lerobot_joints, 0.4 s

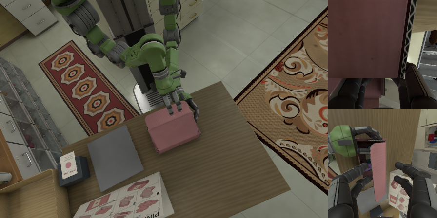R joints -30 1 87 46 38 -138 75, 563 13 1121, 48 0 -88, 88 0 48, 59, tips 18 -39 146, 18 36 146, -18 36 146, -18 -36 146. L joints -23 -26 40 86 -55 -33 -20, 616 86 983, 100 4 -7, -4 100 0, 0, tips 19 9 146, 18 -6 147, -18 -8 146, -18 7 147. Torso joints 707. Base. Camera 837 -42 1771, -39 2 -92, 37 92 -13
{"right_j1.pos": -30.3, "right_j2.pos": 1.2, "right_j3.pos": 86.6, "right_j4.pos": 46.4, "right_j5.pos": 37.8, "right_j6.pos": -138.3, "right_j7.pos": 75.0, "right_grip.pos": 47, "right_thumb_x.pos": 18.3, "right_thumb_y.pos": -39.0, "right_thumb_z.pos": 146.1, "right_index_x.pos": 18.4, "right_index_y.pos": 36.0, "right_index_z.pos": 146.1, "right_middle_x.pos": -18.4, "right_middle_y.pos": 35.8, "right_middle_z.pos": 145.9, "right_ring_x.pos": -18.4, "right_ring_y.pos": -35.6, "right_ring_z.pos": 146.0, "left_j1.pos": -23.0, "left_j2.pos": -25.9, "left_j3.pos": 39.6, "left_j4.pos": 85.7, "left_j5.pos": -54.7, "left_j6.pos": -32.7, "left_j7.pos": -19.7, "left_grip.pos": 0, "left_thumb_x.pos": 18.6, "left_thumb_y.pos": 9.3, "left_thumb_z.pos": 146.5, "left_index_x.pos": 18.4, "left_index_y.pos": -6.2, "left_index_z.pos": 146.7, "left_middle_x.pos": -18.4, "left_middle_y.pos": -7.9, "left_middle_z.pos": 146.4, "left_ring_x.pos": -18.4, "left_ring_y.pos": 7.4, "left_ring_z.pos": 146.7, "t1.pos": 707.2, "forward.pos": 0.0, "left.pos": 0.0, "turn_left.pos": 0.0}

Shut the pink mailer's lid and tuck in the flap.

{"right_j1.pos": -28.2, "right_j2.pos": 11.5, "right_j3.pos": 82.5, "right_j4.pos": 39.4, "right_j5.pos": 43.1, "right_j6.pos": -142.3, "right_j7.pos": 77.0, "right_grip.pos": 44, "right_thumb_x.pos": 18.3, "right_thumb_y.pos": -36.6, "right_thumb_z.pos": 146.4, "right_index_x.pos": 18.4, "right_index_y.pos": 33.3, "right_index_z.pos": 146.4, "right_middle_x.pos": -18.4, "right_middle_y.pos": 33.7, "right_middle_z.pos": 146.2, "right_ring_x.pos": -18.4, "right_ring_y.pos": -33.5, "right_ring_z.pos": 146.2, "left_j1.pos": -23.0, "left_j2.pos": -25.6, "left_j3.pos": 39.1, "left_j4.pos": 85.6, "left_j5.pos": -55.3, "left_j6.pos": -32.5, "left_j7.pos": -19.2, "left_grip.pos": 0, "left_thumb_x.pos": 18.6, "left_thumb_y.pos": -15.7, "left_thumb_z.pos": 131.5, "left_index_x.pos": 18.4, "left_index_y.pos": 26.8, "left_index_z.pos": 122.7, "left_middle_x.pos": -18.4, "left_middle_y.pos": 26.1, "left_middle_z.pos": 123.5, "left_ring_x.pos": -18.4, "left_ring_y.pos": -29.6, "left_ring_z.pos": 121.7, "t1.pos": 709.4, "forward.pos": 0.1, "left.pos": -0.1, "turn_left.pos": 0.0}
